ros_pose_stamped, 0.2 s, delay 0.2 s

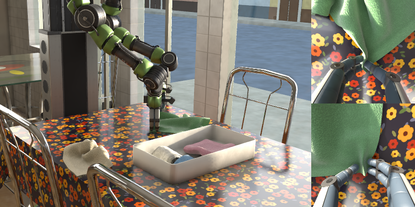R 383 152 799, 0 0 -100, 83 -56 0, 20, tips 0 -19 145, 12 19 147, -12 17 147. L 244 259 812, -1 0 -100, 10 -99 0, 0, tips 0 10 144, 12 -6 146, -12 -5 147. Base. Camera 1882 -880 1391, -79 55 -26, 57 82 2
right_pose: {position: {x: 0.3825, y: 0.1520, z: 0.7986}, orientation: {x: -0.883, y: -0.469, z: -0.002, w: 0.000}}
right_gripper: {position: 0.0196}
right_thumb: {thumb_x: 0.0000, thumb_y: -0.0185, thumb_z: 0.1454}
right_index: {index_x: 0.0115, index_y: 0.0188, index_z: 0.1466}
right_middle: {middle_x: -0.0115, middle_y: 0.0175, middle_z: 0.1466}
left_pose: {position: {x: 0.2438, y: 0.2588, z: 0.8120}, orientation: {x: 0.999, y: 0.052, z: -0.004, w: 0.002}}
left_gripper: {position: 0.0000}
left_thumb: {thumb_x: 0.0000, thumb_y: 0.0099, thumb_z: 0.1443}
left_index: {index_x: 0.0115, index_y: -0.0064, index_z: 0.1465}
left_middle: {middle_x: -0.0115, middle_y: -0.0051, middle_z: 0.1468}
base: {forward: 0.0000, left: 0.0000, turn_left: 0.000}

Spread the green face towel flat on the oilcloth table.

right_pose: {position: {x: 0.3787, y: 0.1530, z: 0.7969}, orientation: {x: -0.883, y: -0.469, z: -0.002, w: 0.000}}
right_gripper: {position: 0.0053}
right_thumb: {thumb_x: 0.0000, thumb_y: -0.0109, thumb_z: 0.1454}
right_index: {index_x: 0.0115, index_y: 0.0112, index_z: 0.1466}
right_middle: {middle_x: -0.0115, middle_y: 0.0097, middle_z: 0.1465}
left_pose: {position: {x: 0.2440, y: 0.2588, z: 0.8120}, orientation: {x: 0.999, y: 0.051, z: -0.004, w: 0.002}}
left_thumb: {thumb_x: 0.0000, thumb_y: -0.0151, thumb_z: 0.1302}
left_index: {index_x: 0.0115, index_y: 0.0151, index_z: 0.1350}
left_middle: {middle_x: -0.0115, middle_y: 0.0168, middle_z: 0.1345}
base: {forward: 0.0001, left: 0.0000, turn_left: 0.000}
